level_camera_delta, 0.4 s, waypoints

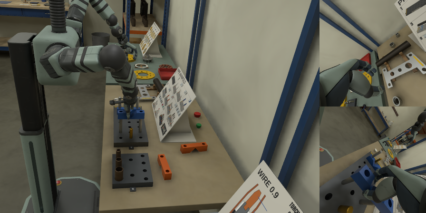R -103 677 1179, 7 100 1, -16 0 99, 24, tips 12 20 104, 20 57 105, 5 57 105, -9 36 46. L -142 555 1713, 0 100 0, -84 0 -55, 37, tips 12 -14 104, 20 -65 105, 5 -64 105, -8 -34 55. Base. Camera 808, 4 46 89, 100 -8 0

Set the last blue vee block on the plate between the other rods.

R499563500500500500485t504530488i498485495m499484493r500500500 L500500500500500500501t500500500i500500500m500499500r500500499 B500500500
